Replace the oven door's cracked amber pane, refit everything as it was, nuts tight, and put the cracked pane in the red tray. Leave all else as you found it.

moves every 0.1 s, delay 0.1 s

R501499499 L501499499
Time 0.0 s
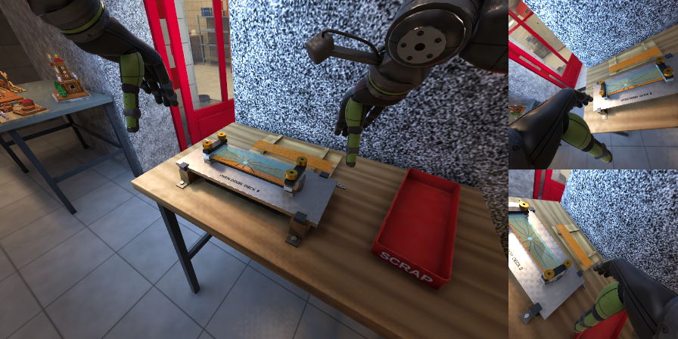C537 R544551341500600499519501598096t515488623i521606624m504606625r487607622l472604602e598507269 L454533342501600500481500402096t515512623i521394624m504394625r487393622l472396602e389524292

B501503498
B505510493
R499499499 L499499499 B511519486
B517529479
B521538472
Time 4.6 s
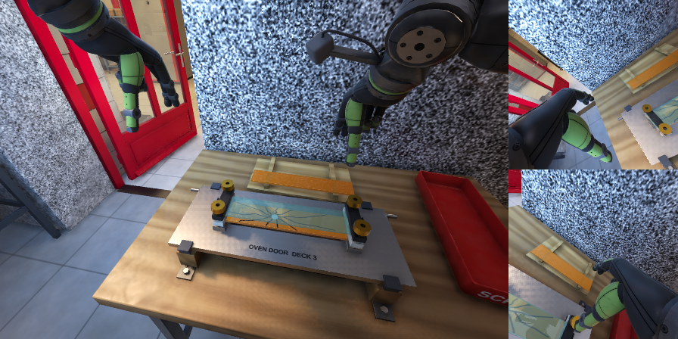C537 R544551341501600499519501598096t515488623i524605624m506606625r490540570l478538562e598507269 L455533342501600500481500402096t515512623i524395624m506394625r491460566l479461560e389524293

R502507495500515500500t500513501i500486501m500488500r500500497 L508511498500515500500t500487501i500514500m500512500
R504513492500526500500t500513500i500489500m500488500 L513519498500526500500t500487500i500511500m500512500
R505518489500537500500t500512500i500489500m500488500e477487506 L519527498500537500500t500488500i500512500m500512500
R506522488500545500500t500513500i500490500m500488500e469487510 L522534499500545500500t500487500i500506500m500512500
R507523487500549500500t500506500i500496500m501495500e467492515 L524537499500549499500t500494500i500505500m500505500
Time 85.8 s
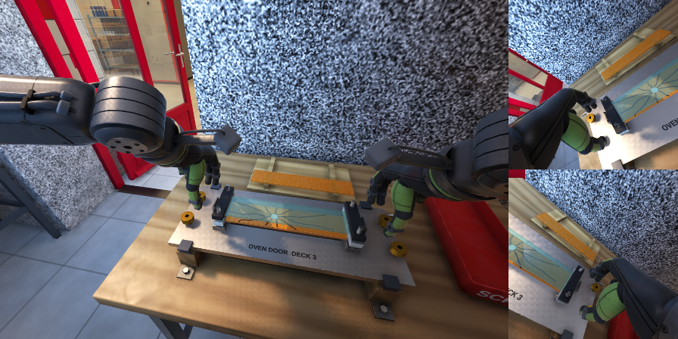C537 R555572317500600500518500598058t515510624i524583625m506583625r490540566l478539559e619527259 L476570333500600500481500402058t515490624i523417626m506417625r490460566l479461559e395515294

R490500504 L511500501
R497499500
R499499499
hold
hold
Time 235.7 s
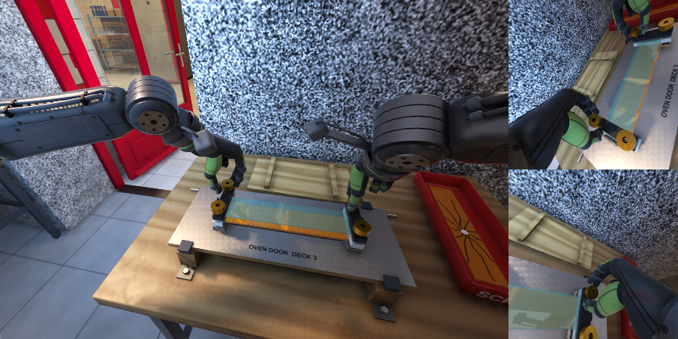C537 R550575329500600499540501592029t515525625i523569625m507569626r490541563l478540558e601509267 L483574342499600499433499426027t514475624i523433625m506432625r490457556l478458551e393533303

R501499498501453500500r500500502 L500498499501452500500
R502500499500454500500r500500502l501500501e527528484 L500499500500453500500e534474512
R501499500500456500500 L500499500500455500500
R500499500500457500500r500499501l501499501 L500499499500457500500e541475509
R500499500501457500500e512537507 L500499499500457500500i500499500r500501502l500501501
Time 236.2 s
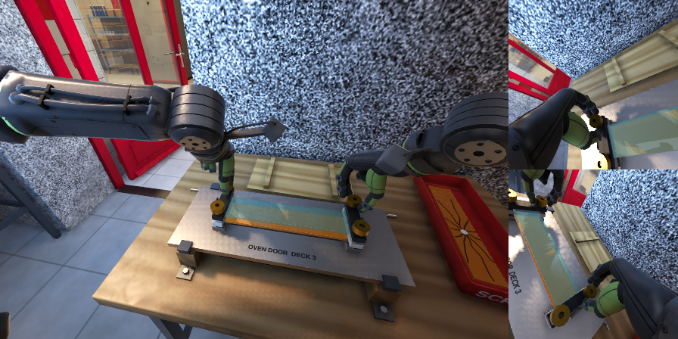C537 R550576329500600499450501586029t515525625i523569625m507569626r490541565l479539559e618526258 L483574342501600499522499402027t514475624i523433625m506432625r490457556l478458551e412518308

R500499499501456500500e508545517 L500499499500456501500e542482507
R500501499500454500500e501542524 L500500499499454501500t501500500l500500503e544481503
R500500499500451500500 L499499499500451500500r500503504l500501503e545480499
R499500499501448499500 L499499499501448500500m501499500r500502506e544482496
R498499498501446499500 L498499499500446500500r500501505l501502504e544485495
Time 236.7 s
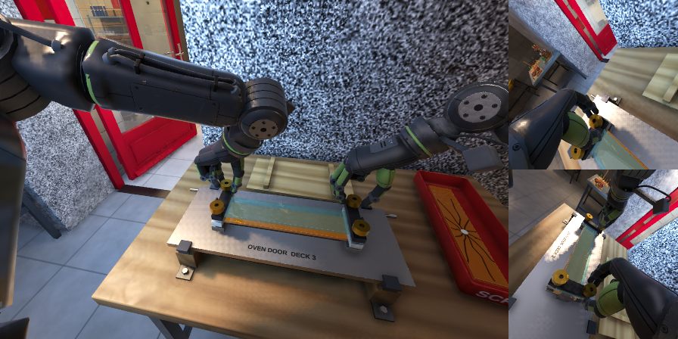C537 R550576329500600499403500525029t515525625i523569625m507569626r490540566l479539560e619542267 L483574342501600500585499448028t515475624i523432625m506432625r490460560l478459554e430509309

R497500498500453500500 L498498500500454500500i501499500r500500504
R498500500500474500500 L499498500500476500500l501501503
L499500499500493500500r500500502e506500500
R499498498 Ll500500502
hold
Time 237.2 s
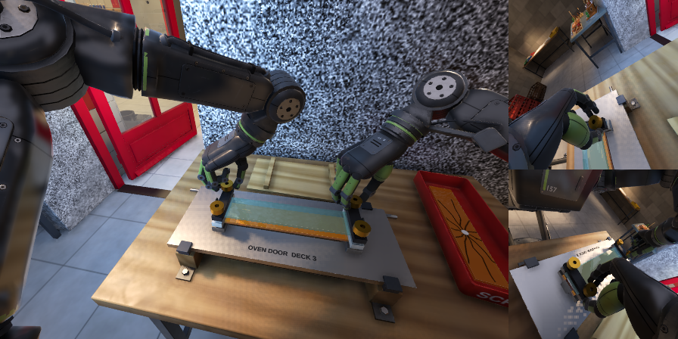C537 R550576328500600500404500471029t515525625i523569625m507569626r490540566l479539560e610545279 L483574342501600500600499499029t515475624i524431625m507431625r490460565l479461558e444506308

Lr500500501
Rt500505500i500497500m500496500 L499499500500501500500t500498500i500504500m500503500
R499499500500502500500t500506500i500496500m500494500 L499499500500502500500t500497500i500505500m500504500
R499499500501505500500t500506500i500496500 L499499499500505500500t500497500i500505500m500504500
R500499499501522500500t500501499i501500500 L499499498500522500500t500501500i500505500m500504500
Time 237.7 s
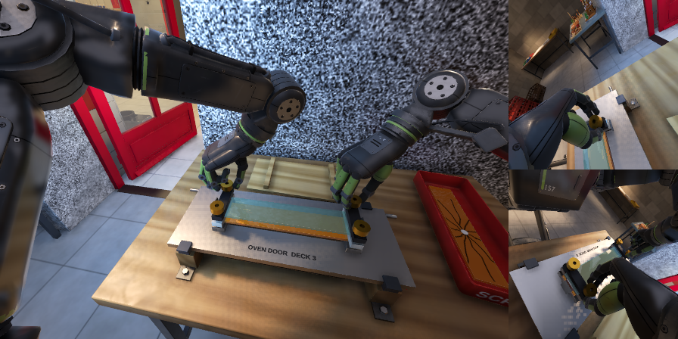C537 R550576329500600500404500474023t515528625i524566625m507565626r490540566l479539560e610545279 L483574342500600500600500496024t515474624i524435625m506434625r490460566l478461559e444506308

R500498499500542500500t501510497i500496499m499496498r500500499l500501499 L498499499500542500500i500504500m500504500
R500498499500552500500t502520493i498490497m499491496r500500497l500500498 L498499498500552500500t500498500i499501500m499500500e468495492
R499498499500553501500t503528489i497485495m499487494l501500497e518486467 L499499498500553500500t501486497i499506498m500503498r500500498l501500499
R498498499500550501500t504525491m500489495r500500497l501500497 L500499499500550499500t502476493i498512496m499508496r500500497l501500497
R498497500500547501500t504519494i499489497m500493497r500500497 L500499499500546499500t502473491i498516494m500512495
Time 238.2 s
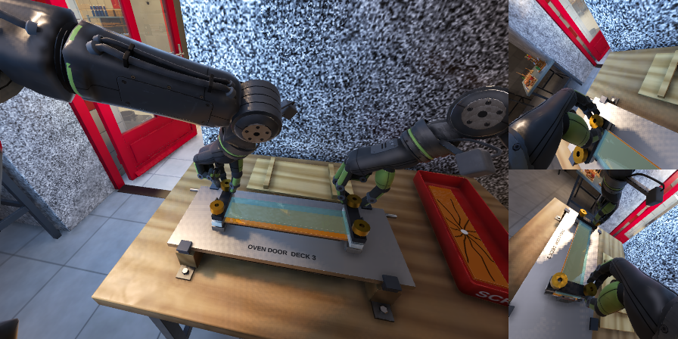C537 R550576329501600500415501552017t514531624i523565625m506562625r490540563l479539557e620541265 L483574342500600500565500424021t516472624i524436626m506437625r490460565l479461559e430504305

R497497500500545500500t505522493i499488497m500492497r500500497l501500497e499479490 L499499499500544499500t502476491i497516494r500500497e458512493
R497497500500544500500t505525491i498488496m500491496r500500497 L499499499500544500500t501480494i497515495m500511496r500500497l501499497
R497497500500544500500t506528490i498487496m500490496r500501497l500500498 L500499499500544500500t502483495i497513496m500510497
R497497500500546500500t507528489r500501497l500500498 L500499498499545499500t502480493i497515495m500511495r500500497e459526492
R497497500501547500500i498488496l500501498 L499499498499547499500t503476492i497516495m500513495r500500497l500500498
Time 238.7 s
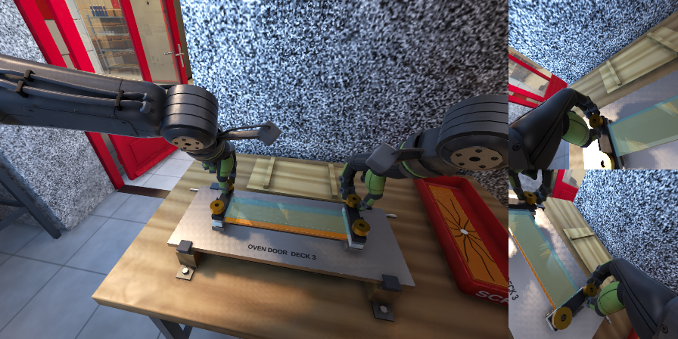C537 R550576328500600499482501598017t512530624i524563625m507561625r490540559l479539554e619531261 L483574342499600500487500401019t514471624i524437626m506437625r490460561l479460555e407513301

R497498500501547500500r500501498e470473524 L500500498500547499500t504475491i497517494m499514494l500500498
R497498501500545500500 L500499498500544499500r500499498l500500498
R497497501500544500500t510528489r500501499l500501499e462474525 L500499498499543500500i497516494r500499498l500499498e486530505
R498498501500545500500 L500499498499544500500e493538513
R498498501499546499500e459483523 L500499498499545499500e501542519
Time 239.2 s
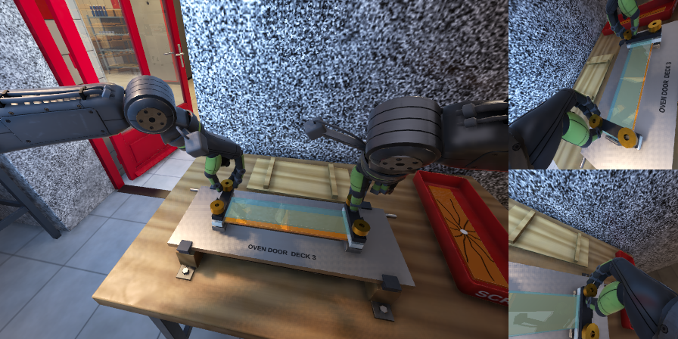C537 R550576328499600500563501578017t512530624i524563625m507562625r490541557l479540552e604518273 L483574342499600501417500445018t514471624i525438626m505438625r491459557l479460552e393528300

R497498502499547499500m499490495r499502499l500501499e455480519 L499499498498547500500t504474490r499499499l500499499e510537522
R498498502500550500500e451475513 L499499498498550500500
R498498502500553500500e450477509 L499499498499552500500
R499498502500555500500t511528489e458490512 L499499498499554500500r500498499
R499497502500547500500 L499499498499547500500
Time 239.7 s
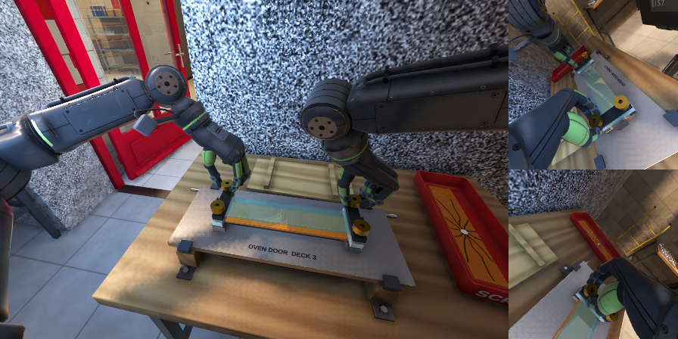C537 R550576328500600500599500485017t512531624i523564625m506562625r490543556l478542551e577506283 L483574342501600501410500543018t514470624i525438626m505438625r490458556l478458551e404544314

R499497502500526500500 L500499498499526501500
Ri498486495 L499499498499508501500
L499499498
hold
hold
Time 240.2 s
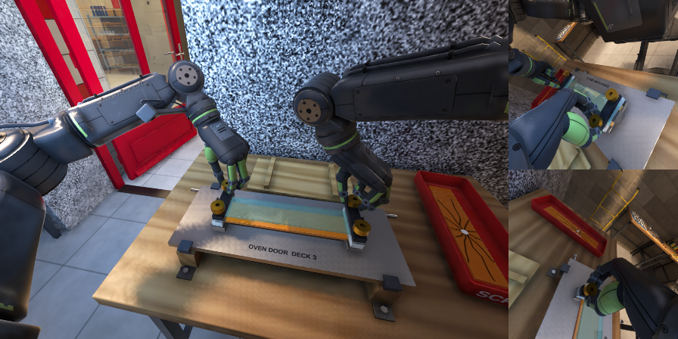C537 R550576328500600500593500463017t513532624i524565625m506563625r490543556l478542551e574507284 L483574342501600501422500563018t514470624i525438626m505438625r490457555l478458550e409545317

hold
hold
Rt511526489i498485494
Rt508520493i498488496m500491496 Lt504481494i497512496m501510496
R500498502500498500500t503507498i499496499m500497499 L499499498499498501500t501493499i499504499m500504499
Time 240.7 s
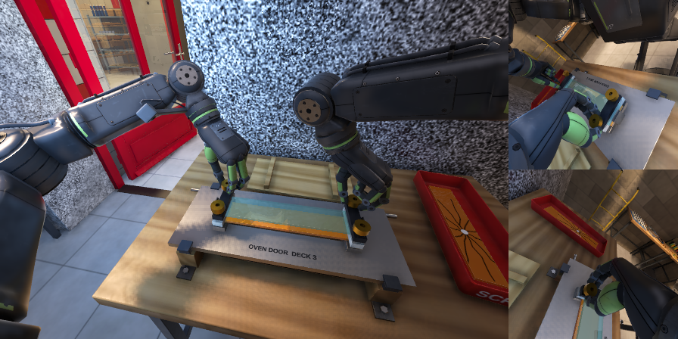C537 R550576328500600500593500463017t514532624i523565625m506563625r490543556l478542551e574507285 L483574342501600501422500563018t514470624i525438626m505438625r490457555l478458550e409545317

R500498502500493500500t499499500i500501500m500501500 L499499498499493501500t500501500i500499500m500499500
R500498502500474500500t500497500i500503500m500503500 L499499498500474501500t500503500i500497500m499497500
R500498501500455500500t500496500i500504500m500504500e519492485 L499500499500455501500t501504500i500495500m500496500e467494479
R500498499500447500500i500503500 L499499498500447501500
R500498499500447500500i500499500 L501499498500447500500t500502500m500498500
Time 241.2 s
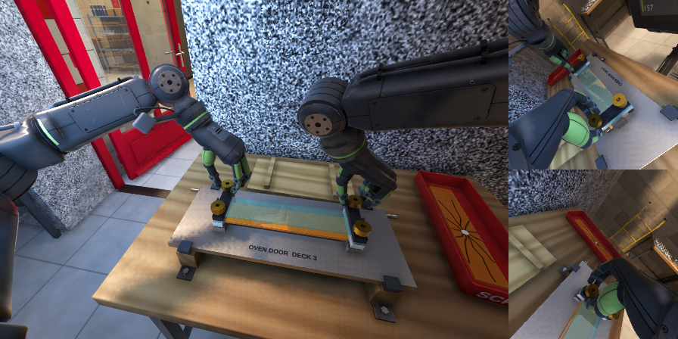C537 R550576329500600500600500510026t513527624i523569625m505568625r490543556l478542551e578505281 L483574342500600500402499521026t514474624i525433626m505433625r490457555l478458550e401544312

R500499499500450500500i500498500e535503479 L502499498500449500500m500499499e481482479
R501499499500453500500 L502499499500452500500
R502499498500454500500 L501498498500454500500m500501500
R502499499500454500500e540518477 L501499498500454500500i500499500m500500501r500501502l500501501
R501499499501454500500t501499500r500499501l500499501 L501499499500454500500t501500500m501500500r500502506l500501503
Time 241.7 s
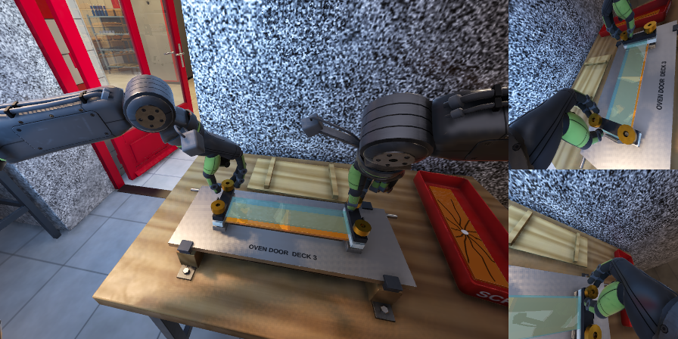C537 R550576329500600499552501586026t513526624i523568625m505568625r490543556l478542551e599509270 L483574342499600500425499434028t514475624i525432626m505432625r490457556l478458550e392536303

R502499499501453500500 L501499500500452500500e522474507
R502500499500452500500 L501499500501450500500m501500500l501502503
R502499499500454500500r500500501e525527485 L501498499501452501500i499500499r500501504l501501504
R502499500501456500500 L500499499500456501500l500500503
R500499500501457500500e514531501 L499499500500457500500r500501503l500500503e541475508
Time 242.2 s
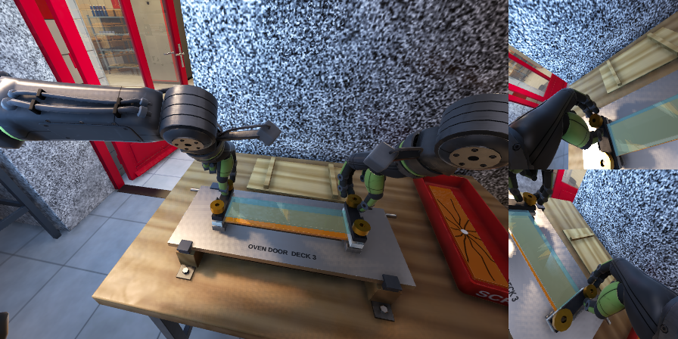C537 R550576329501600500466501594028t514525624i523568625m505568625r490542557l478541552e616523259 L483574342500600500504500400029t515475624i524431625m506432625r490460563l479461556e405523307

R499500500500457500500e511541511 L499499500500456500500r500500502l500500503
R500500499500456500500e504543519 L500498499500455501500r500500502l500500502e543483507
R500500499500453500500e496536525 L500500499499453501500i500501500l500500502e546478500
R499500499500449500500r500500502l501500502 L499500499500450500500e547475494
R499499498501447500500i500501500m501501500r500499504 L499498499501447500500e546479492
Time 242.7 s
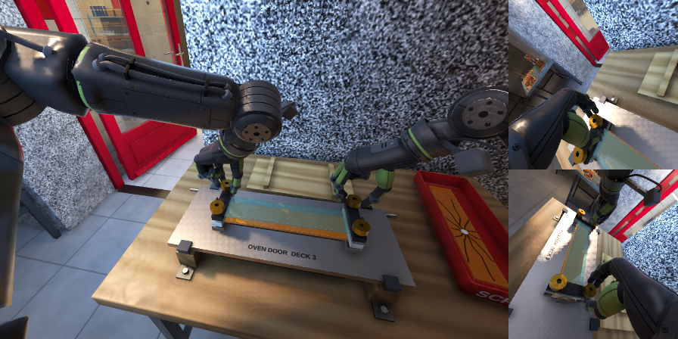C537 R550576329500600500404500527028t514525624i523568625m505568625r490542558l478541552e618544268 L483574342500600500584500446029t515475624i524432625m506432625r490460566l478461559e433508309

R498499499501446500500t501500500l501499505 L498498499500447500500e540492498
R498500499501461500500l500499503 L499498499500462500500
R498500500500484499500r500500502l500500503 L499500500500484500500
R498498499500497499500r500500502l500500502
R499498498r500500502
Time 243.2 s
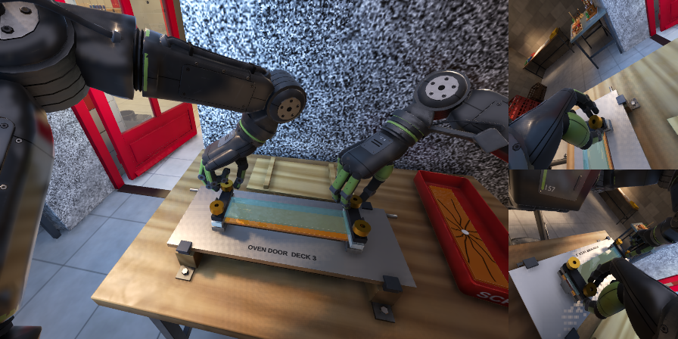C537 R550576329500600500404500472029t515525624i523569625m506568625r490541562l478540557e611546279 L483574341500600500600500498028t515475624i524432625m506432625r490460566l478461559e444506308

Rr500500502l500500502
Rr500500502
hold
Rl501499501
Rt500504500i501496500m500495500r500499501 L499499499500501500500t500496500i500504500m500505500
R499499498500502499500r500499501 L499499498500503500500
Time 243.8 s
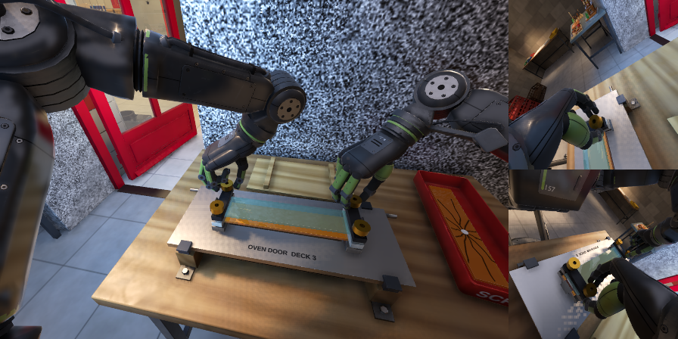C537 R550576329500600500404500473028t515525624i523568625m506568625r490541565l478539559e610546279 L483574342500600500600500498028t515475624i524432625m506432625r490460566l478461559e444507308

R499499499500516499500i500496500 L498499499500516500500t500496500m500505500
R500499499500537500500t500499500i500495500m500500501 L498499499500536500500t500501500i500504500m500504500
R500498499500550500500t501505499i499497499m500497499 L499499498500549500500e470494492
R499497499500553500500t502517495i498491497m499492496r500500498l500501498e520488467 L499499498500553499500t499499500i500501501m500501500
R499498500501551500500t503528490i497486495m499486494r500500497l501500497e513482472 L500499499500552499500t500486497i499505498m500505497r500500499l501500499
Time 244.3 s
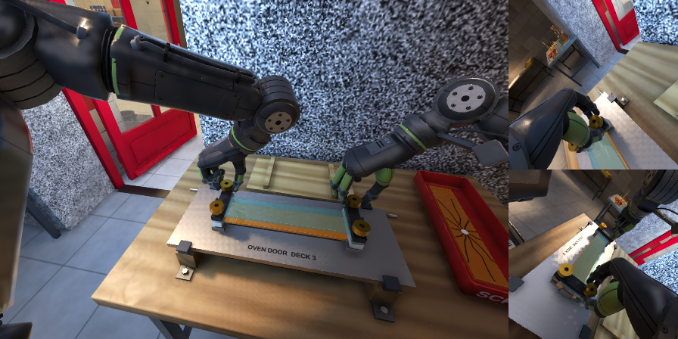C537 R550576329501600499404501529021t514528624i524565625m506564625r490540566l479539560e619543267 L483574342500600500583500444023t515475624i524436626m506438626r490460566l478461559e431505306

R499498500501547500500t504530488i498485495m499486494 L500499499500548499500t502475492i498511496m500511495r500500497l501500497
R499497500500545501500t504528489m500488495r500500497l501500497e502481487 L500499499500545499500t503468487i497516493m500515492
R499497500500545501500t504529489r500500497 L500499499500544500500t503473489i498515494m500514493r500500497
R498497500500546500500t505530488i497485495m500488495l500500498 L500498499500545500500t502479493i498513496m500512495r500500497l501500498e457520491
R498498500500547500500r500500497l500500498 L501498499500546499500t502476491i498514495m499513494r500500497l501500498
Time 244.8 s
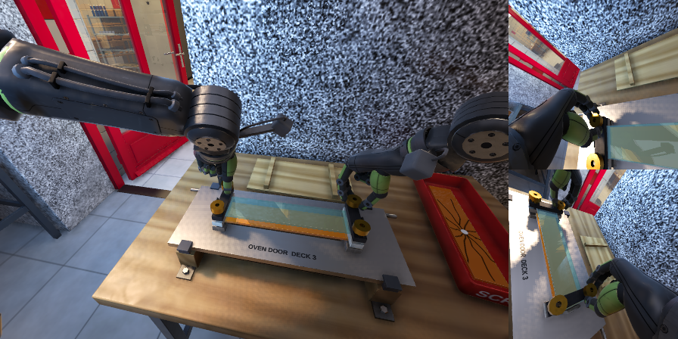C537 R550576329501600499454501589018t514530624i524563625m506562624r490540562l479539556e620535261 L483574342500600500517500401018t515470624i524435625m506438625r490460563l479461557e413510303

R498498500500548500500l500500498e477474520 L501498498500547499500t503473490i497515495m499515493r500500497l500500498
R498498500500547500500 L501498498500547499500t504471488i497516494m499516492r500500497l500500498
R498498500500545500500t507531487i498487495r500501498l500501498 L501498498499545499500l500500498
R498498500500544500500e464474524 L501498498499543499500t504472489r500499497l500499498
R498498500500544500500 L501498498499544499500l500499498e492530508
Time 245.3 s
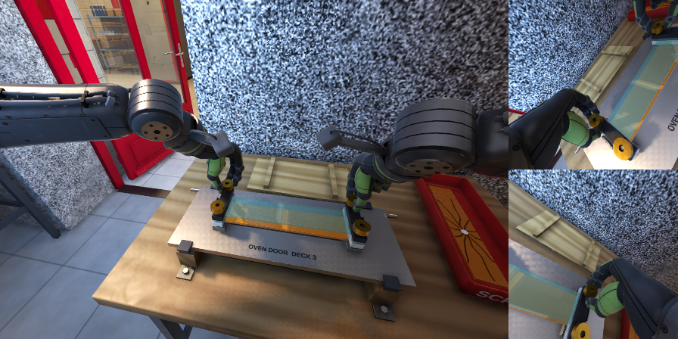C537 R550576328500600499539501592018t512529624i523562625m506562625r490540559l479540553e609523271 L483574342499600500435500424018t515470624i524436625m505439625r491460559l479461553e394525300

R498498500500546500500t509531487r500501499l500501499e460481523 L501498498499545499500e499538517
R498498500499548500500e456478519 L501498498499547500500e509540523
R498498500499551500500e450473513 L500498497499551500500m501515493r499499499l500499499
R498498500499554500500i499486495m499486494r499501499l500501499e449476510 L500498497499554500500
R499498500500556500500e457489513 L500498497499555500500
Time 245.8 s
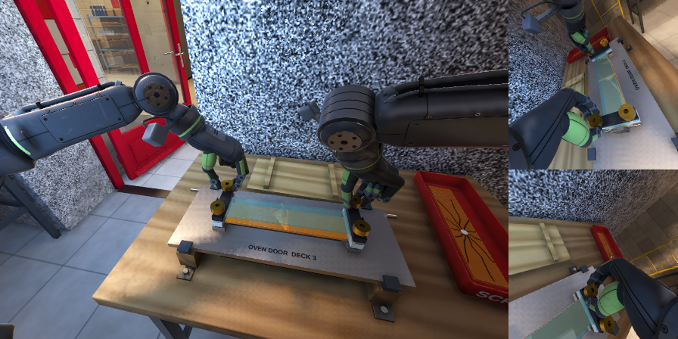C537 R550576328499600500598501519018t511530623i523563625m506563625r490542557l478541551e582507281 L483574342500600501401500511018t515470624i524436625m505439625r490459556l478459551e399544311

R499498500500549500500 L499498497499549500500r500498500
R499498500500528500500 L499498497499529500500
Rt513530488m500485493r500501500
hold
hold
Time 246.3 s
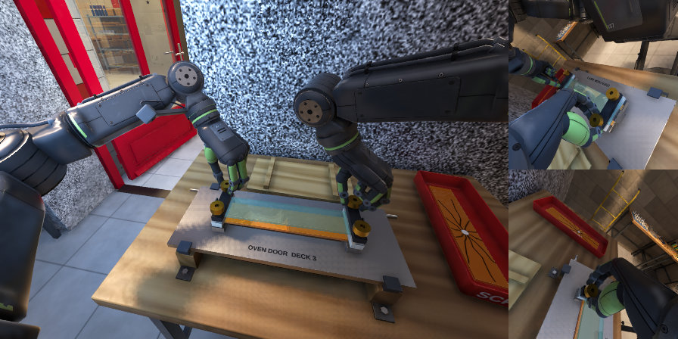C537 R550576328500600501593500464017t509531623i525562625m506564625r490543556l478542551e575508284 L483574342501600501422500562018t516470624i524436625m506439625r490457556l478459551e409545316

L498498496499499501500t501481494i498511497m500510496
Rt514530487m499484493 L498498496499493501500t500495499i500503499m500502499
L498498496499474501500t500501500i500498500m500499500
Rt515530487 L498498497500455501500t501503500i500496500m500497500
L498499498500448501500t502504500i500496500m500497500
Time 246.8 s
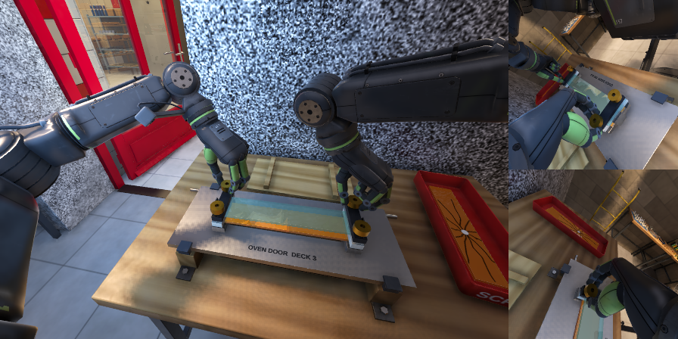C537 R550576328500600500593500464017t510531623i525562625m507564625r490543556l478542551e575507284 L483574342501600500412500548021t514472624i524435625m506437626r490457556l478459551e405545314

L499500499499447500500t501503500i500497500m500499499e473487476
R499498501499501501500 L501499499499449500500i500501500
Rt515530487i496485495 L501499498500451500500e489480484
L501500499500453500500
L500499499500454500500
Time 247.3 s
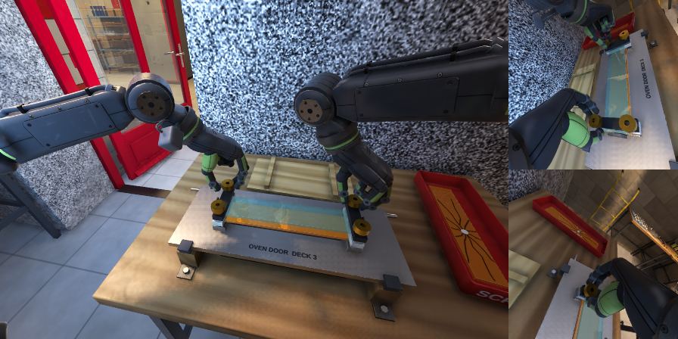C537 R550576328500600500593500464018t511531623i525563625m507564625r490543556l478542551e575508285 L483574342500600500410500456027t516475624i524432625m506433625r490457556l478459551e392538304

L500499499500453500500
L501499499500451500500e523474508
Rt516531486 L501499499500452500500
L500498500501469500500
hold
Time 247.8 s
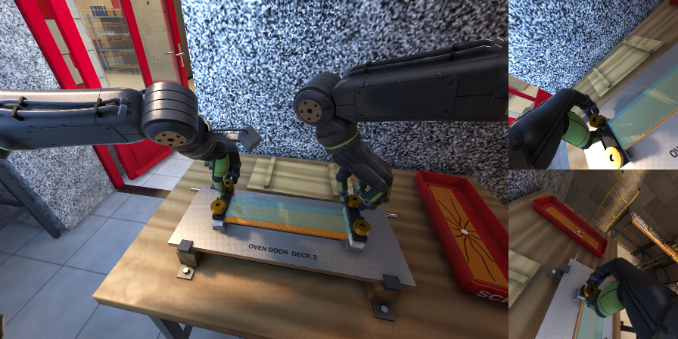C537 R550576329500600500593500464018t511531623i524563625m507564625r490543556l478542551e575508285 L483574342500600500478500402027t516475624i524433625m506434625r490457556l478459551e401526306

L500500499500498500500i500499500m500498500r500501502l500501501
Rt517531486 Lr500502504l501503503
Lt499500500l500502505
Lm501499500r500503504
Lr500501505l500500502
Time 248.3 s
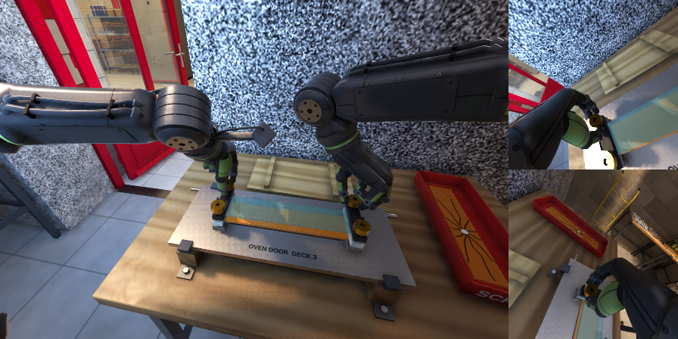C537 R550576329500600500593500464018t512531623i524563625m507564625r490543556l478542551e575508285 L483574342500600501488501401028t516475624i524432625m506432625r490459560l479461554e403525307

L501499499l501500502
Rt518531486i497484494m498483492 Lr500499504
L501499499r500500502
Ll500500502
hold
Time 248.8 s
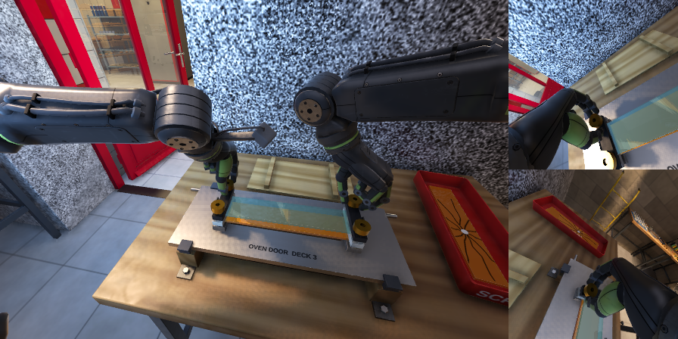C537 R550576329500600500593500465018t512530623i524563625m506564625r490543556l478542551e575508285 L483574342500600500488500401028t515475624i524432625m507432625r490460565l479461557e403525307

Rm500484493 Ll500500502
L500499499499501501500t500496500i499504500m500505500
L501498500499503501500
L501498501500514500500t500496500i500505500
L501499500500533500500t500496500i500499500m500499500
L500499499500545500500t501489497i499505498m499505498r500499499l500500499e473521489
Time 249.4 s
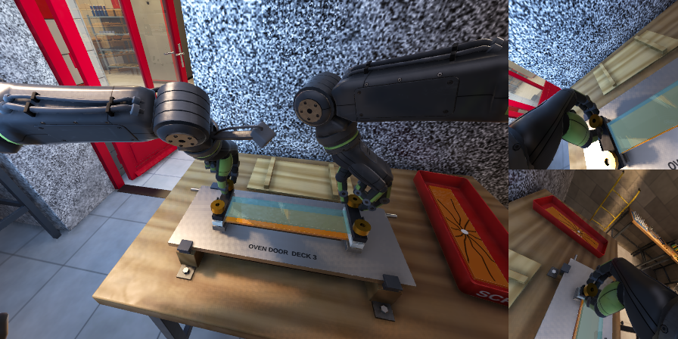C537 R550576328500600500594500465018t513530624i524564625m505563625r490543556l478542551e575508285 L483574342499600500478499402023t515473624i524435625m507435625r490460566l479461559e402526306

L500499499500548499500t502478493i498511497m499511496r500500497l500500498
L500499499500547499500t503471488i498516495m499517493l501500497
L500499500500546500500t501472488r500500497
L501499500501546500500t497478492i498512496m500513495r500500497l501499497e505529513
L501499499500548500500t495478492r500500497e514532520
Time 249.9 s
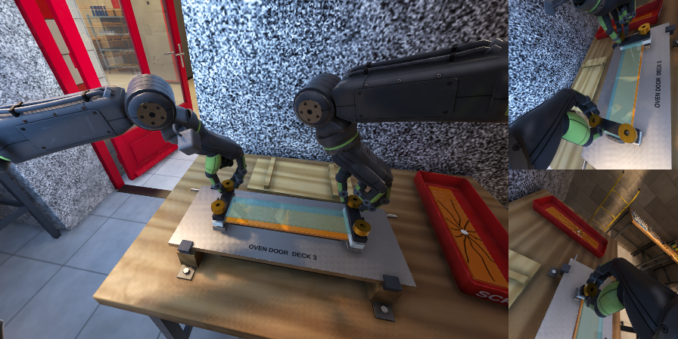C537 R550576329500600500593500464018t517531624i524564625m505564625r490543556l478542551e575508285 L483574342499600500408499460017t521468624i524436625m505437625r490460562l479461556e394542306

Rt505527488 L500499499500552500500t493474490i498514496r500500497l500500498
Rt489518492i498486495 L500499499500555499500t493471488i499516495m500513494r500500497l500500498
Rt488506499i499487495m500485493 L500498498500557499500t491471488l500500498
Ri499487495 L500498498500545500500t488471487r500499498l500499498
L500498499500522500500t485473488i497513495
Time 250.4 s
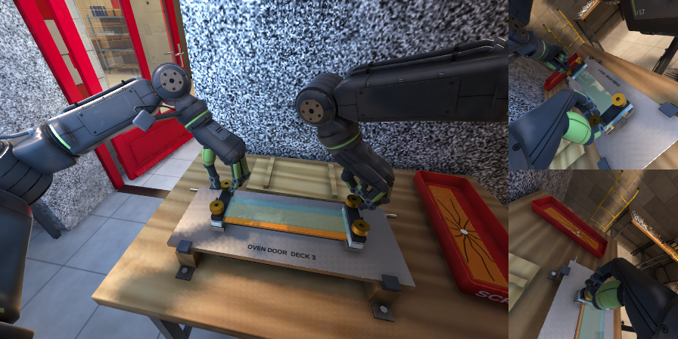C537 R551576329500600500593500463000t530555614i522559624m505560624r490543556l478542551e575508284 L483574342500600500415500553012t527467623i524438625m504440624r491460558l479460553e408550317

Rt489502500i499488496m501486494 Lt482474488r499499499l500499499
Rt488497503i499490497m501489496
Rt487492505i500493498m501491497 Lt480474488i498514495m502511495r499499499l500499499
R494498499500499501500t488489506i500496499m500494498l500500501 L500498499501500501500t489486496i499507498m501506498r500499500
R493499499500497501500t487476508i501506500m501505499r500499504l501499504 L500498499501499501500t501500500i501500500m500501500r501500500l500501500
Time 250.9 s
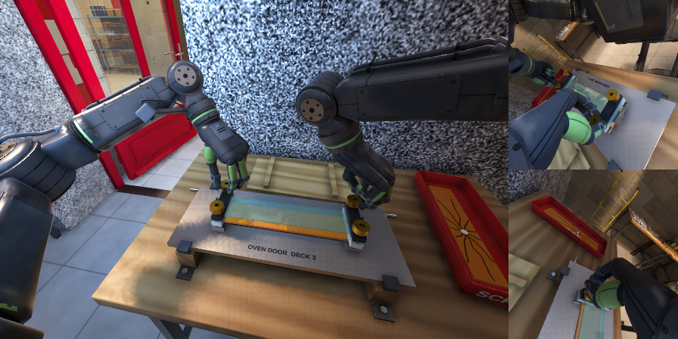C537 R551575328500600501593500463000t530554616i523559625m506560625r490543556l478542551e575508284 L483574342501600500421501561013t528467623i524438625m504440624r490459557l478459551e409550318

R493498499499493501500t488462509i501519501m501518500r500496506l501498506 L499498499501495501500t500502500i500498500m499498500l500501501
R494498499498488501500t487458509i501522501m501521500r500498505 L499497499501489501500t499503500i500496500m500495500e493494496
R493496496498480501500t485455506i500517500m500518500 L499493498501482500500t495510500i500490500m500488500r500501502l501500502
R495492495499472500500t485465501m500508500r500500502l500500502 L499489498501474500500t489522500i500479499m501478500r499501504l500500502
R499485496500468500500t496491499r500499503e513490484 L499484497500469500500t489520501i499483500m502482501l501501505
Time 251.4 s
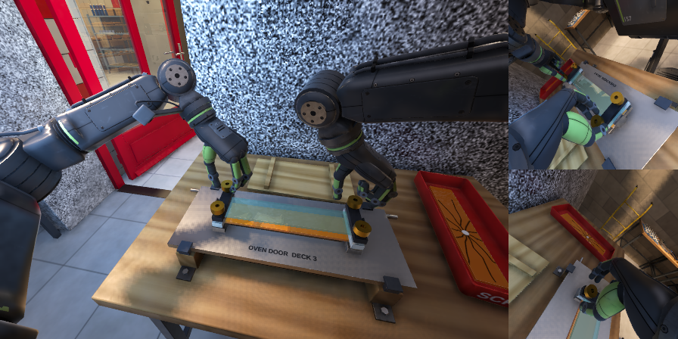C537 R550574328500600500599500486055t516511625i524581625m507582625r490540562l478540556e577506282 L483572341500600501410500543027t526474624i524430625m503432625r491459558l478460553e406548315

R501480495500467500500t500503500i500501500l500500502 L500480496500467500500t491512501i499491500r499499505
R500475491500469500500t503508500r500500502 L500476492500469500500t495503500r500499504l500500503e483482484
R498472486500472500500 L499472486500472500500t498499500m501500500l500500502
R497472481500477500500r500501501 L498471482500476500500t499499500r500500502l500500502
R497474478500482500500l501499501 L497474479500482500500
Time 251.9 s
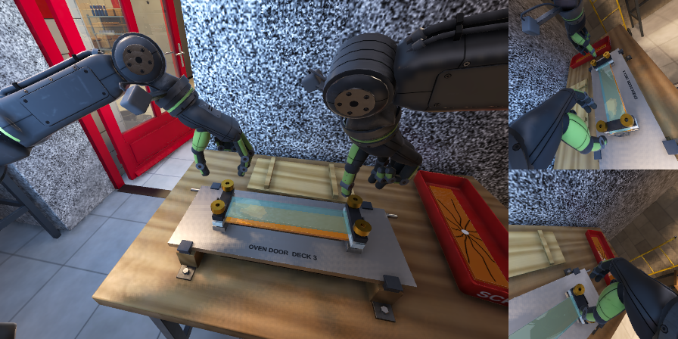C537 R549561324500600500591500542057t515511624i524582625m507583625r490540565l478540559e586501271 L482560337500600500401500487057t516489624i523418625m506418625r490459564l478460558e396540307

R497479480500487500500 L497479480500487500500
R498485484500491500500 L497485484500491500500r500501501
R499491490499495500500 L499491490500495501500
L500496496500498501500
R500499499500500500500
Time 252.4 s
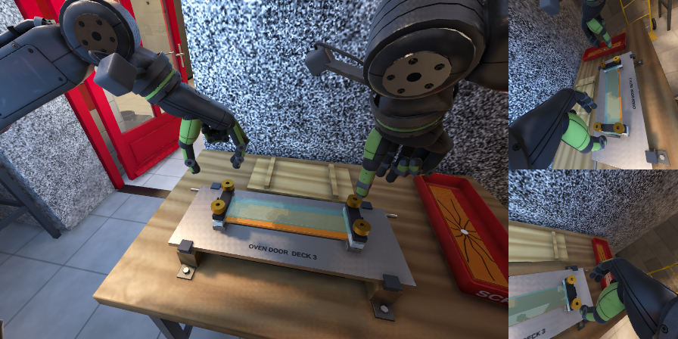C537 R548553317500600499581501559056t515511624i524582625m507583625r490540566l479539560e592499263 L481552330499600501405500468056t515489625i523418625m506418625r490460566l478461559e393535303

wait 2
R501499499
L501499498
R502499498
R503499498
R502499498
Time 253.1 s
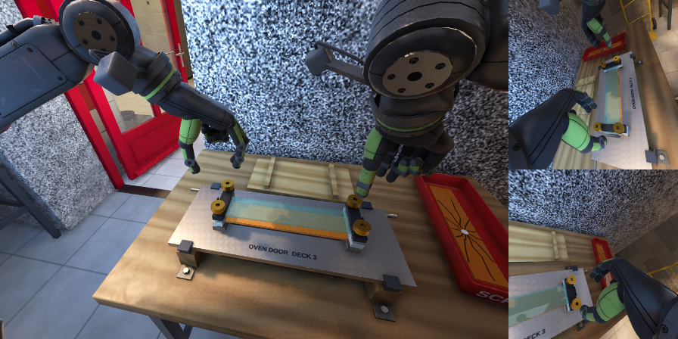C537 R548553316500600500581500559056t515511624i524582625m507583625r490540566l479539560e593499263 L481552330499600500405500468056t515489625i523418625m506418625r490460566l478461559e393535303

hold
hold
hold
hold
hold
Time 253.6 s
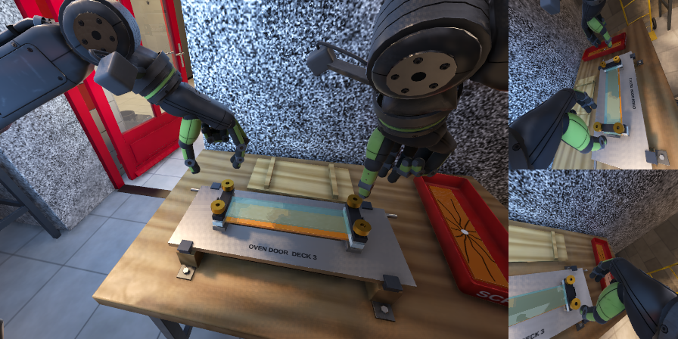C537 R548553316500600500581500559056t515511624i524582625m507583625r490540566l479539560e593499263 L481552330499600501405500468056t515489625i523418625m506418625r490460566l478461559e393535303

hold
hold
hold
hold
hold
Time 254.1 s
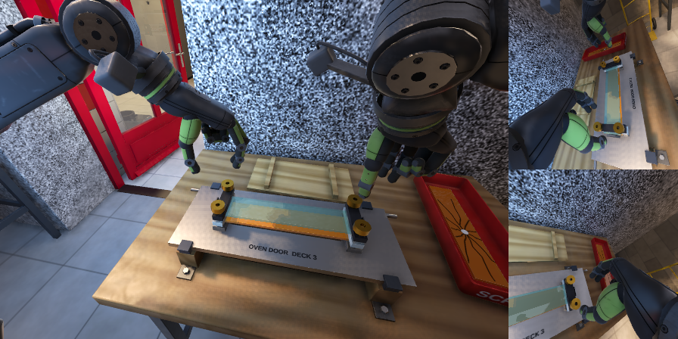C537 R548553316500600500581500559056t515511624i524582625m507583625r490540566l479539560e593499263 L481552330499600501405500468056t515489625i523418625m506418625r490460566l478461559e393535303

done
